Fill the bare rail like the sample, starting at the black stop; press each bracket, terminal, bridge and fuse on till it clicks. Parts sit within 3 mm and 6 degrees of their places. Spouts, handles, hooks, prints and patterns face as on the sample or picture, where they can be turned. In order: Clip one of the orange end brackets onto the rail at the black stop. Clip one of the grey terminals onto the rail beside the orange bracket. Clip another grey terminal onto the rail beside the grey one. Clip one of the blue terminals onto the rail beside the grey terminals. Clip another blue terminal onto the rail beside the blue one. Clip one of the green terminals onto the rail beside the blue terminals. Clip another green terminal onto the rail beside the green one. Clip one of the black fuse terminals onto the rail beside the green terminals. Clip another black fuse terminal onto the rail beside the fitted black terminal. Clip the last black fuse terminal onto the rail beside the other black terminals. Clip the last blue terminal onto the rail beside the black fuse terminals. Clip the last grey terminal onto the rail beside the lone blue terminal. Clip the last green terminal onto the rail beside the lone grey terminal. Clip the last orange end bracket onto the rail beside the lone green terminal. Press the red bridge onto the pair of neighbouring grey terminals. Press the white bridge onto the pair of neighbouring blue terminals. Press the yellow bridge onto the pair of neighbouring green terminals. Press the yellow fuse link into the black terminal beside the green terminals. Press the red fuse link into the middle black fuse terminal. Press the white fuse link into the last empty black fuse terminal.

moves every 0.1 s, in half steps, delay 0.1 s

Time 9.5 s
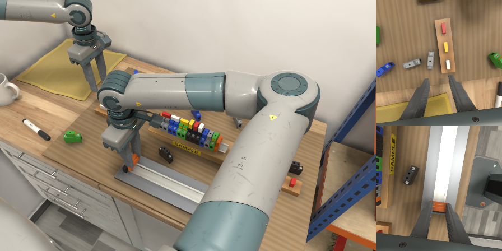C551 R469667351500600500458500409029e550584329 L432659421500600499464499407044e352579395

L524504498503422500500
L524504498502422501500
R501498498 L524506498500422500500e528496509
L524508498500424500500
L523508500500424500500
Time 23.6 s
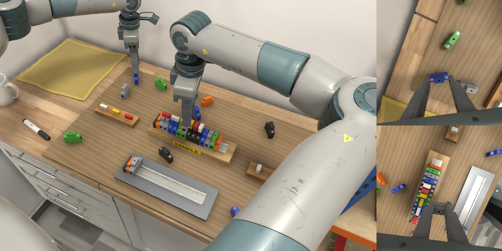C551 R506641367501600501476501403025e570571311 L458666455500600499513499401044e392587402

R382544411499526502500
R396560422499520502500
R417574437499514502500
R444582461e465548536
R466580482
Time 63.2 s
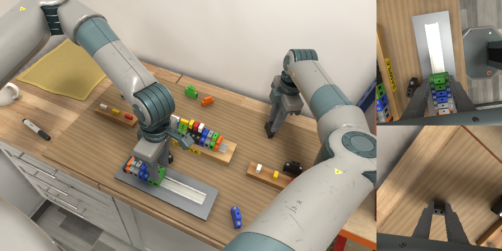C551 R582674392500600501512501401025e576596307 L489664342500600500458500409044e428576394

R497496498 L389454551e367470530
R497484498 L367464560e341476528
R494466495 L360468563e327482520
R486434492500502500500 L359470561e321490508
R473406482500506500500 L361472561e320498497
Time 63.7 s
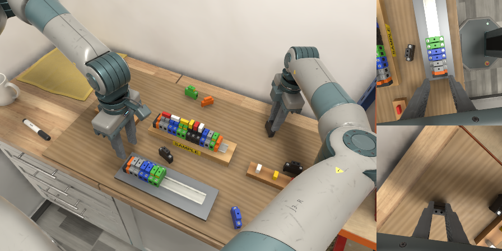C551 R581671392500600500512500401025e577595307 L464655354501600500458500409044e399569399

R448390466500512500500 L371478555e330504487
R424392448500518500500 L384484551e348512478
R401410433500522500500 L415500536e392516481
R388430423499524502500 L446510522
R379448419498524503500 L476512509
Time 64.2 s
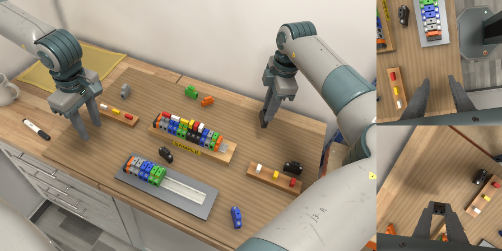C551 R567650383502600502500502400025e582582299 L439652365501600500458500409044e363570396

R374462415498526503500
R371472413498526503500
R369480411499526502500e502476491
R367488410499524502500
R366492412499524502500
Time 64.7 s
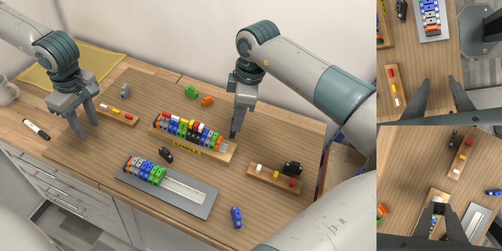C551 R539642365501600501481502402025e585576293 L437653366500600500458500409044e359571396

R366500412498524503500
R368508413498524503500
R368522413498524503500e472492541
R373536417499522502500
R393560429499516502500
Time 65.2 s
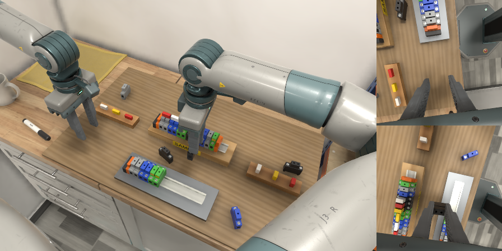C551 R511644346501600501464501407025e582572297 L437653366500600500458500409044e359571396

R418580446499512502500
R446590469
R467586488 L501498498
R481570498
R490550500
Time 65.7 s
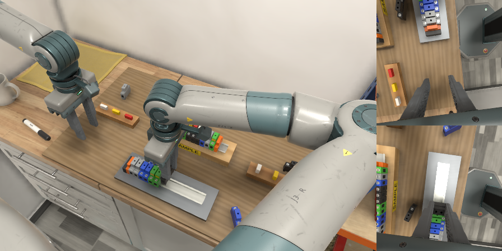C551 R496661338501600500457500410025e575580308 L437653366500600500458500409044e359571396

R493528500
hold
hold
R501498498
hold
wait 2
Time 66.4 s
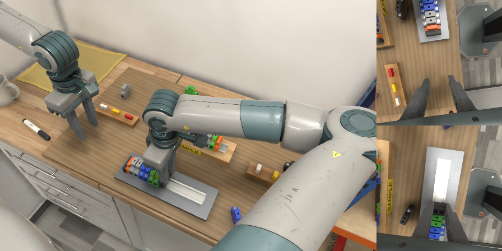C551 R495667338501600500457501410025e574586310 L437653366500600500458500409044e359571396

R502498497 L502498497
L504498495
hold
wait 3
R498500499e499498502
R497504500500498500500e494498505
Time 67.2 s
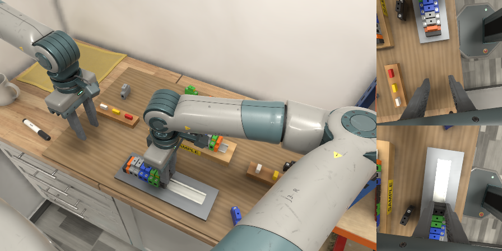C551 R496667338501600500457501410025e574586309 L437653366500600500458500409044e360571396

R493506502
R493508502
R494508501
R498510499
R500512497
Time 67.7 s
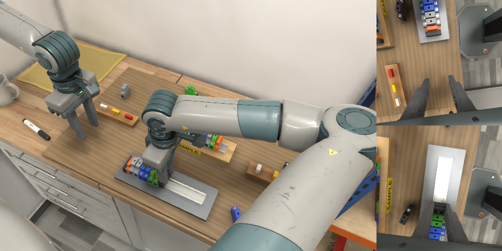C551 R494668339501600500458500409025e573586311 L437653366500600500458500409044e360571396

R501514496
R501514496
R500514497
R500520497
R500524497
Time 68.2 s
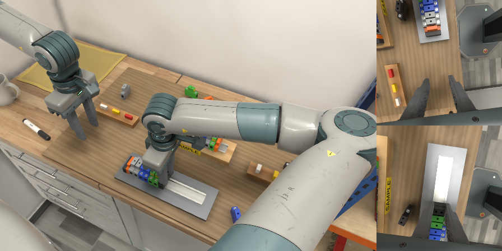C551 R494670339501600501458501409025e573587311 L437653365500600500458500409044e360571396

R501528496
R501532496
R501500498500500500500
hold
hold
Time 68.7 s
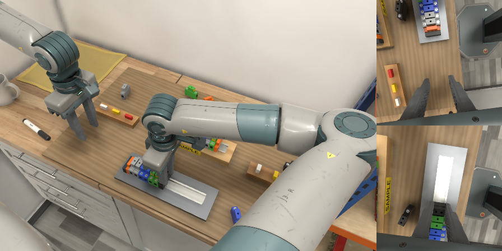C551 R494670339500600501458501409025e573588311 L437653365500600500458500409044e360571396

hold
hold
hold
R501498496
R501496496
hold
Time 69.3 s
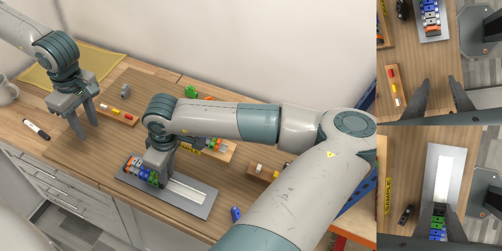C551 R494670339500600501458501409025e573588311 L437653366500600500458500409044e360571396

hold
hold
R501498496500500500513
R501500496
hold
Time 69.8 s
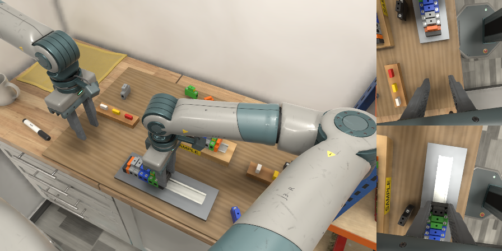C551 R494670339500600501458501409038e573588311 L437653366500600500458500409044e360571396

R501496498
R500482500
R503468500500500500506
R520454500500504500500
R548448503500510500500 L502498497
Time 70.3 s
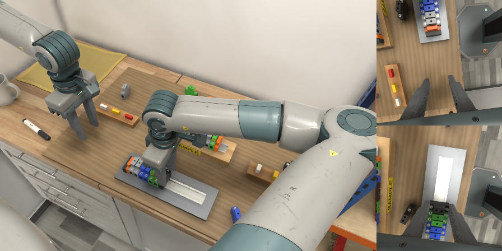C551 R495667339500600501458501409044e573586310 L437653366500600500458500409044e360571396

R588458509500526500500 L512500497500498500500
R622474511500544500500e570482407 L528504496500492500500
R645488514500562500500 L555508497500478500500
R652492517500572500500 L576510495500462500500
R654496518500576500500 L592514494500444500500
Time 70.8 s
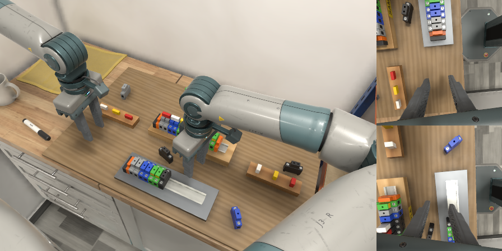C551 R517660342500600501434501425044e584581295 L443654365500600500465500406044e365571397

R652496517500576500500 L596514495502434501500e612496514
R652496517501576498500 L598514496503430500500
R651494516501574498500 L596514495501428498500
R651494516501574498500e522498441 L596516495501428498500
R651496519501576498500 L596516495501426498500
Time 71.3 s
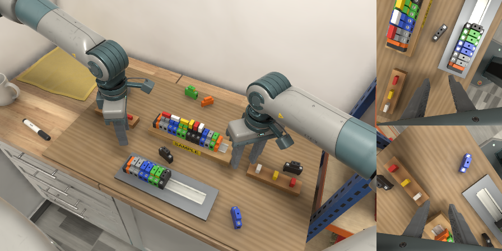C551 R551659347500600500403500474044e595583275 L465658365499600500515500401044e388571400

R650496520501576498500 L598514496501426498500
R648502519501572498500 L596516495501428498500e593506490
R635512517501556498500 L594520495501436498500
R615524514501540498500 L585524497501446498500
R577532511500522497500 L564528498501464498500
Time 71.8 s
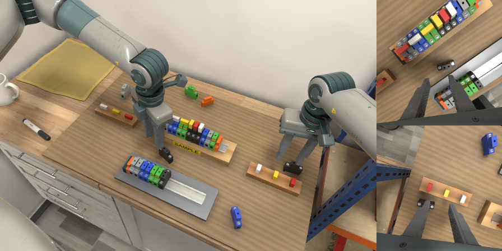C551 R584661351499600500403499526044e598583267 L486662364499600500564501423044e410572399

R542532507 L538526499
R512522504 L516518499
R500510500
L498500499
hold
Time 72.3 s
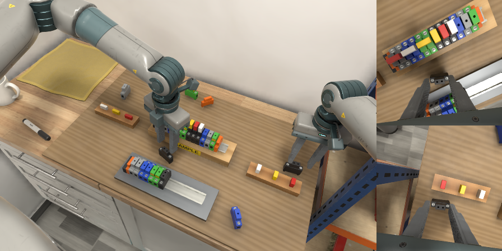C551 R592666352500600500405500532044e598587267 L494666364499600500572501431044e419576397

hold
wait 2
R494496501 L496498499
R493496502 L494498501
L494498501
hold
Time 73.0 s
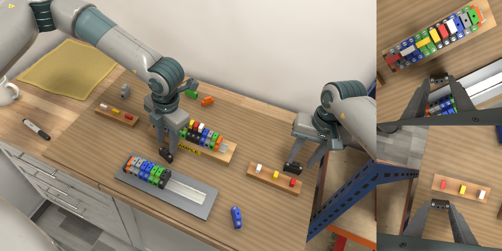C551 R592666352500600500405500532044e598587267 L494666364499600500572501431044e419576397

hold
hold
L497514498
L495528496
L495538496
L497536498
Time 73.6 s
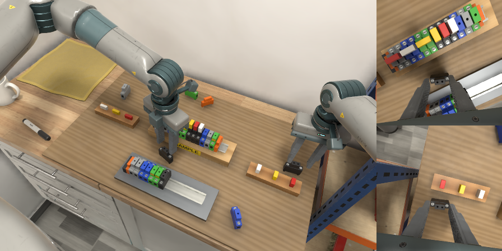C551 R591666352500600500405500532044e598587268 L493668364499600500572501431044e419577397

L497526498
L497514498500498500460
R497496498 L497504498500498500460
L497500500501500498475
hold
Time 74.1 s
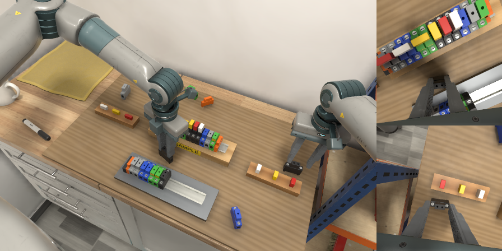C551 R591666352500600500405500532044e598587268 L493674364499600500573501431025e420581398

L497498500
L498488499
L498472499500504500500
L499448494500520500500
L500430490500540500500
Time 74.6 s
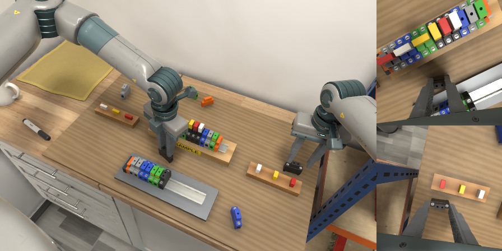C551 R591666352500600500405500532044e598587267 L493672364500600501572500430025e419580398

L502420481500558500500
L504424475499568502500e507458490
L509432462499572502500e516464489
L512444451499574502500e528472486
L516456439500574500500e538480483
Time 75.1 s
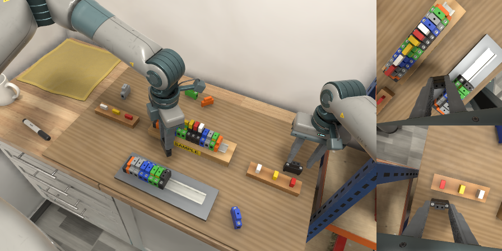C551 R591666352500600500405500532044e598587267 L494657360500600500538501407025e420571396

L516472432500574500500
L518486426498572499500
L519498424498572499500
L518518426498564499500
L515536434500554500500
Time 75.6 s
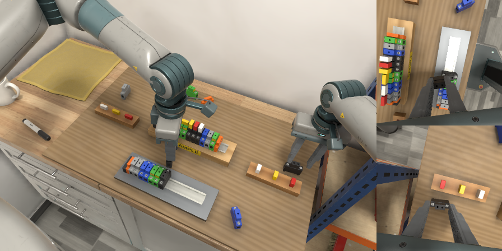C551 R591666352500600500405500532044e598587267 L499651345500600500482500402025e430568392

L505556456500534500500
L493564482
L487560498
L485546504
L489526502
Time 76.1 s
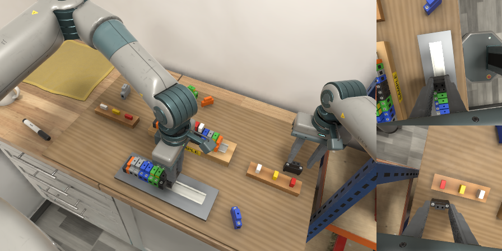C551 R591666352500600500405500532044e598587268 L500663337500600500458500409025e437576390

hold
hold
hold
hold
hold
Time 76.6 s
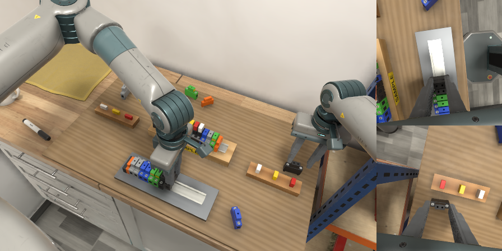C551 R591666352500600500405500532044e598587267 L499666337500600500458500409025e437579391

L494502501
L492506501
L489508502
L492510501
L494512501500502500500
L496512499
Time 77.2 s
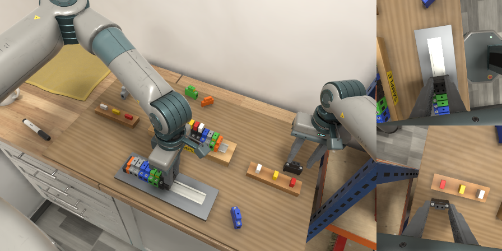C551 R591666352500600500405500532044e598587268 L498668338500600500458500409025e436580391

L496512499e504504498
L497512498
L498512499
L498516499
L497520500
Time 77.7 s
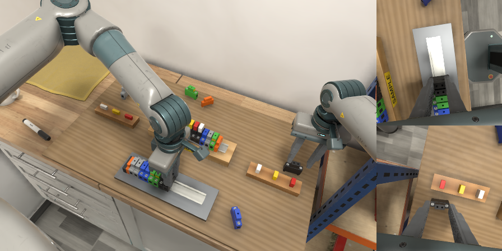C551 R591666352500600500405500532044e598587268 L498670338500600501458501409025e436580391

L497524500
L498528499
L499500502500500500500
hold
L498500499
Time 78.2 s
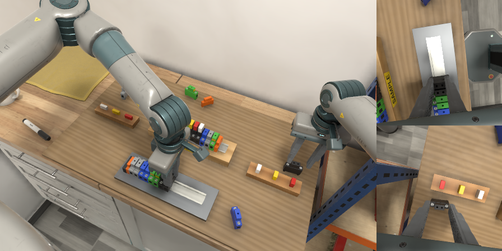C551 R591666352500600500405500532044e597587268 L498670338500600501458501409025e437581391

hold
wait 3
L498498499
L498496499
hold
hold
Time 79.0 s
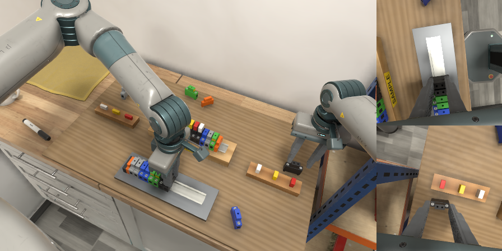C551 R591666352500600500405500532044e598587268 L498670338500600501458501409025e437581391

R496514502500498500500 L498498499498500499513
R495528504500496500500 L498500499
R495540504
R496538502500496500500 L497496500
R497528498 L497482500
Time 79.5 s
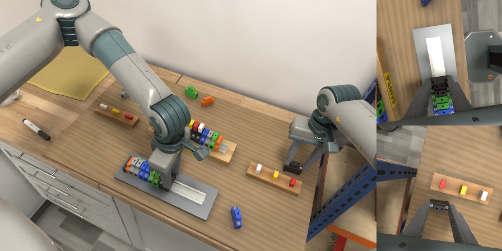C551 R591671353500600500405500530044e597589269 L498670338500600500458500409038e436581391

R497514498501500498460 L497464500500500500506
R497504498501500498460 L492438507
R497498498500500500465 L486420519500498500500
R498498499500500500500 L470414553
R497496500 L454422588500496500500
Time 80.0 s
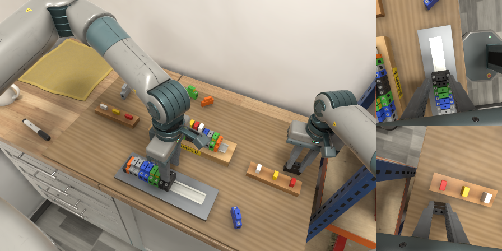C551 R591674353500600500404500529025e597591269 L497659340500600500458500409044e433575392

R497486500 L439442617500494500500e386470532
R493470500500498500500 L431466631500494500500
R481442496500492500500 L429486637502494501500
R463420492500482500500 L428500639502494501500
R432412484500464500500 L428510639502492501500
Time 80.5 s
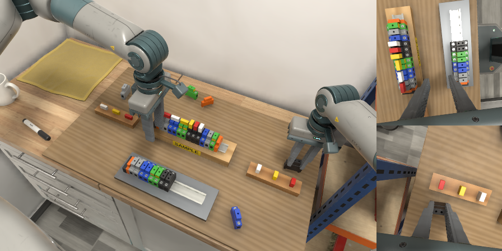C551 R589668353500600500404500527025e597589268 L484650366500600500462500408044e409569398

R400420477500446500500 L427516637500492500500
R376438472498434499500e494466508 L429518637500492500500e410520507
R364456471497428500500e492470517 L429518637502494501500
R358472468497428500500 L429518637502494501500
R357482467498426503500 L429520637503494500500
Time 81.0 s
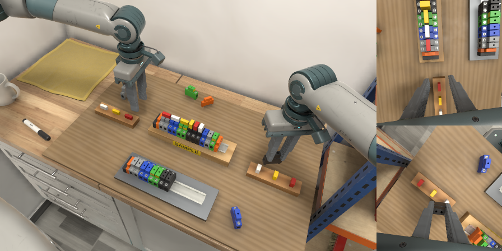C551 R567654348501600501401501484025e597581267 L469653397500600499467499406044e386574401

R357490467499426502500 L429522637503494500500
R357494467499426502500 L432526634503494500500
R354498468499428502500 L439534621
R354500468499428502500e467494578 L447544603502496501500
R354502468499430502500e461494586 L464546568
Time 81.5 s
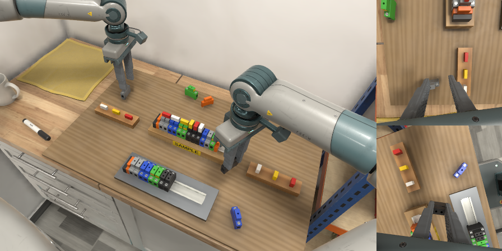C551 R535652341501600501425501434025e594579277 L454659426500600499471499404044e374580400

R357504467499434502500e454494591 L481540538
R370514470499450502500 L493524512
R388528473499468502500
R422548484499484502500 L501500498
R455560494
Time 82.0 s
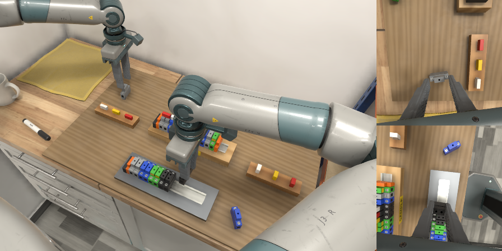C551 R507656335501600500456501410025e583578296 L450666433500600500471500404044e373585401

R479558502
R490546503
R496526499
hold
hold
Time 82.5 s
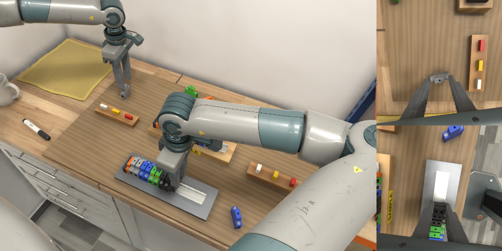C551 R503666335500600500458500409025e580586302 L450666433500600500471500404044e373585401

hold
L500498497
hold
hold
R502500497 L501498496
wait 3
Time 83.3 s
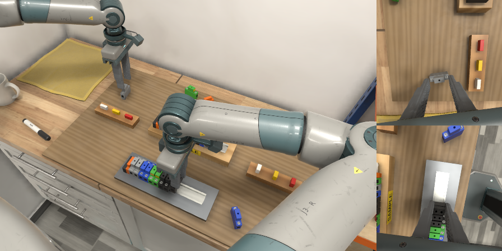C551 R503666335500600500458500409025e580586302 L450666433500600500472500404044e373585401

hold
R498500499
R496502499
R493506502
R493508502
R494510501
R497510500
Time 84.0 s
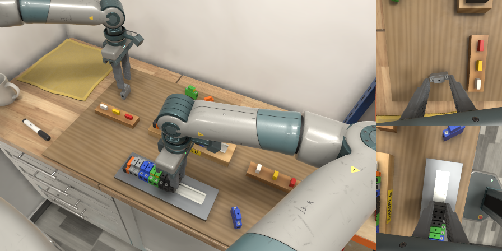C551 R502667336500600500458500409025e579587303 L450666433500600500472500404044e373585401

R498512499
R500512497e499502502
R500512497e499502502
R501512496e500504500
R501514496e500514500
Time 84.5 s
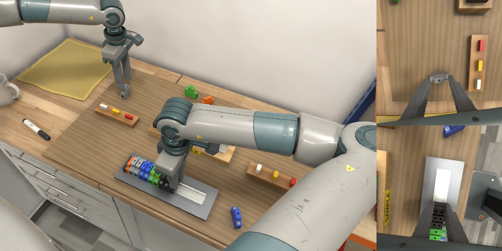C551 R502670336500600500458500409025e579588304 L450666433500600500472500404044e373584401

R501520496 L502498497
R501524496
R501528496
R502532497
R501500498
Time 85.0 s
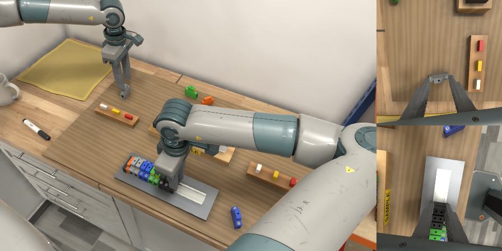C551 R502670336500600501458501409025e579589304 L450666433500600500472500404044e373585401

hold
hold
hold
hold
hold
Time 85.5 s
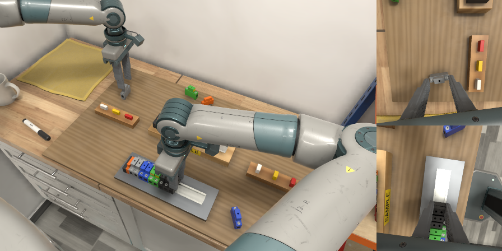C551 R502670336500600501458501409025e579589304 L451666433500600500471500404044e373585401

R501498496
R501496496
hold
hold
hold
R502498497498498499513
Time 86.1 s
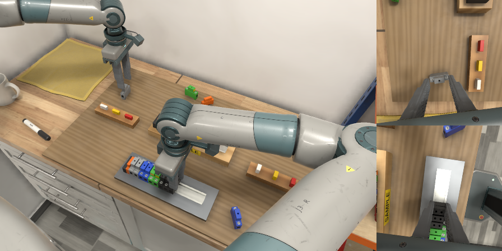C551 R502670336500600501458501409025e579589304 L451666433500600500472500404044e373585401

R502500497
R500500497500500500500
R500496497
R500482497
R504466495500498500506
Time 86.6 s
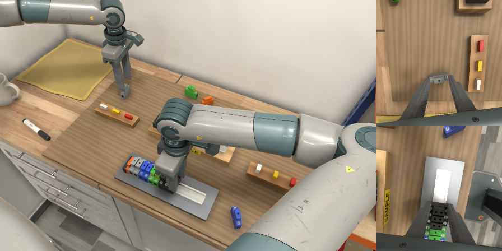C551 R502670336500600500458500409038e579589304 L451666433500600500472500404044e373585401

R522454487500494500500
R548452473500486500500 L500498497
R586466455500468500500
R617482438500452500500e578490366
R635496427500442500500e582500339
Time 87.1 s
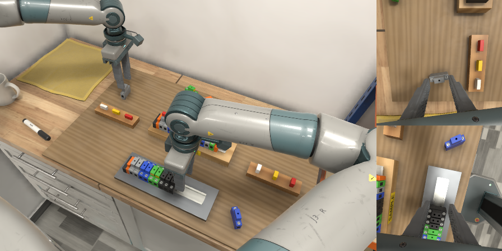C551 R509662332500600500466501406044e585584295 L450666433500600500471500404044e373585401

R639504425500440500500e572504329
R629510429498444499500
R614514438498452499500
R581520456498468499500
R550524473
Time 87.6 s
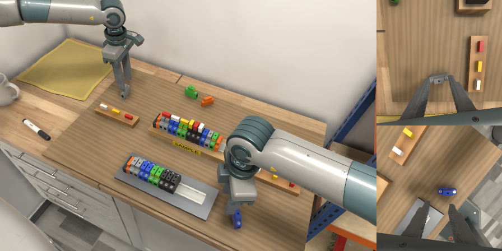C551 R538663317500600501507501400044e600585259 L451666433500600500472500404044e373584401

R522518487
hold
hold
hold
hold
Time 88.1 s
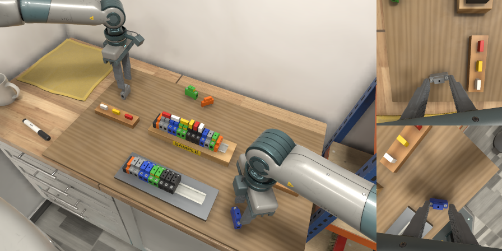C551 R545666314500600500514500401044e601587251 L451666433499600500472500404044e373584401

hold
hold
R496498499
hold
hold
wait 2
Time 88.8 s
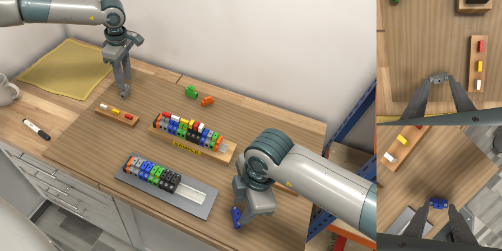C551 R544666314500600500514500401044e601587252 L451666433500600500472500404044e373584401

R500512500500498500500
R500528500
R500538500
R498536499
R498524499
R498514499501500498460
